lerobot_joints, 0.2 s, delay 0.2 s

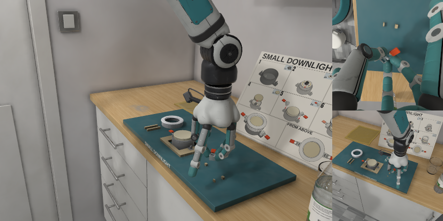R joints 1 48 94 4 37 34, 641 0 82, 3 4 -100, 79 -61 1, 11, tips 0 -14 146, 94 -31 143, 7 10 146, -8 12 147, -99 -32 141. Torso joints 851. Camera 305 -540 426, 34 87 -35, 93 -36 1
{"j1.pos": 1.0, "j2.pos": 47.8, "j3.pos": 93.6, "j4.pos": 3.6, "j5.pos": 36.6, "j6.pos": 33.7, "grip.pos": 7, "thumb_x.pos": 0.0, "thumb_y.pos": -13.7, "thumb_z.pos": 146.2, "index_x.pos": 94.3, "index_y.pos": -30.7, "index_z.pos": 143.2, "middle_x.pos": 7.1, "middle_y.pos": 10.3, "middle_z.pos": 146.0, "ring_x.pos": -8.4, "ring_y.pos": 11.9, "ring_z.pos": 146.6, "little_x.pos": -98.8, "little_y.pos": -32.2, "little_z.pos": 140.8, "t1.pos": 851.3}

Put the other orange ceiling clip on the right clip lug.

{"j1.pos": -0.8, "j2.pos": 48.9, "j3.pos": 91.3, "j4.pos": 4.5, "j5.pos": 39.8, "j6.pos": -3.8, "grip.pos": 0, "thumb_x.pos": 0.0, "thumb_y.pos": -7.0, "thumb_z.pos": 142.6, "index_x.pos": 93.0, "index_y.pos": -30.2, "index_z.pos": 144.0, "middle_x.pos": 5.3, "middle_y.pos": 6.4, "middle_z.pos": 144.0, "ring_x.pos": -6.0, "ring_y.pos": 5.3, "ring_z.pos": 143.0, "little_x.pos": -99.8, "little_y.pos": -32.2, "little_z.pos": 140.0, "t1.pos": 851.3}
